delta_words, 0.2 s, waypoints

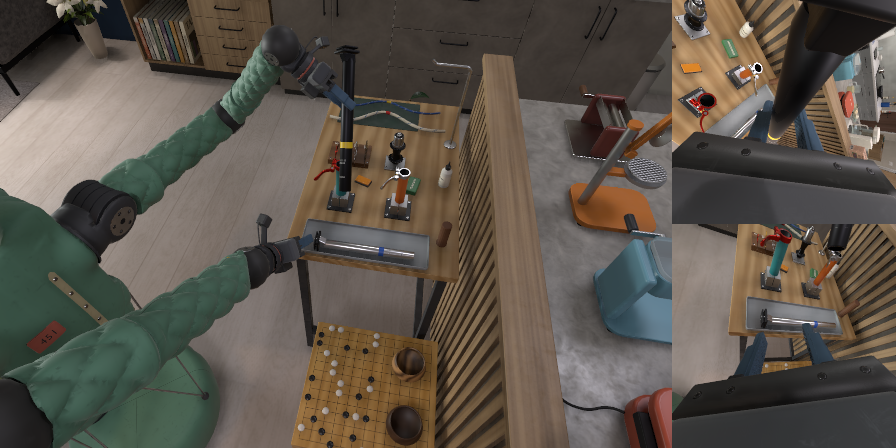R -92 845 616, 42 55 72, 86 -50 -12, 50. L 28 631 881, 74 65 -16, 37 -59 -72, 31. Camera 1051, 0 78 62, 100 0 0

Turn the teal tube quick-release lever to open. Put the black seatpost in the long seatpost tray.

R up 1 near 7 tipnear 1 cw 1 tipleft 2 L right 4 down 14 near 14 tipnear 11 ccw 11 tipleft 4 close 31
